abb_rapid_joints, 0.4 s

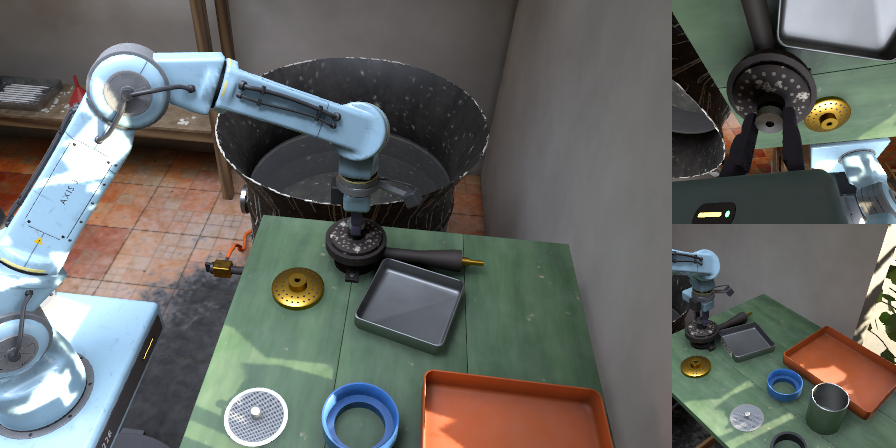R joints -47 37 -29 83 -4 77 170, 553 277 97, 0 -1 -100, 6 -100 1, 28. Torso joints 477. Camera 613 -446 759, -10 73 -67, 99 13 0
MoveAbsJ [-47.0,37.0,-28.8,82.6,-3.6,77.2,170.1], vmax, fine, tool0;
g_MoveTo 28.5;
Set_torso [477.0];

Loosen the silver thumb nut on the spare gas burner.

MoveAbsJ [-47.3,37.5,-29.4,82.0,-3.3,77.5,160.9], vmax, fine, tool0;
g_MoveTo 0.0;
